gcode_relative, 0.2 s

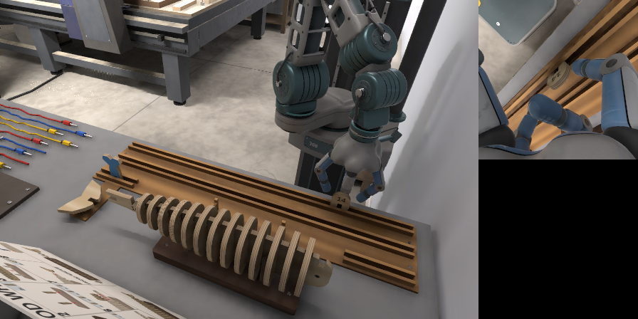R 363 113 68, 0 0 -100, 100 10 0, 84, tips 0 -126 136, 39 0 158, 0 -23 98, -39 0 158. Base. Camera 950 130 578, -69 -35 -63, -47 88 3

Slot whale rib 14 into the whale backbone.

G91 G1 X-0.4 Y0.2 Z-21.1 A0.0 B0.0 C0.0 S83.5
